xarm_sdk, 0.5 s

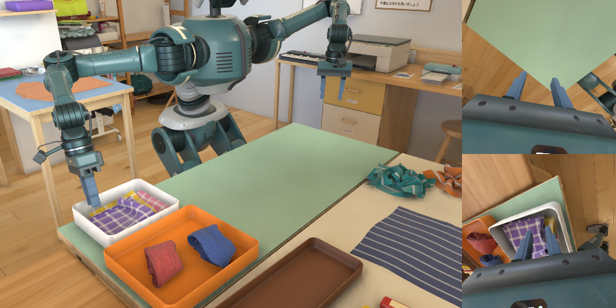R 227 -626 65, 29 -4 -96, -94 16 -30, 25. L 377 215 169, -1 0 -100, -87 -49 1, 49. Base. Camera 1028 -982 565, -62 66 -42, 73 69 -1
right.set_servo_cartesian([227.0, -625.9, 65.1, -162.8, 0.6, -99.3])
right.set_gripper_position(194)
left.set_servo_cartesian([376.7, 214.7, 169.3, 179.3, 0.1, -60.6])
left.set_gripper_position(382)
base.move(0.0, 0.0, 0.0)

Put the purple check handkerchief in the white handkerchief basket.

right.set_servo_cartesian([225.5, -618.8, 67.7, -168.0, 1.1, -95.7])
left.set_servo_cartesian([376.6, 214.7, 169.3, 179.3, 0.1, -60.6])
base.move(0.1, -0.1, 0.0)
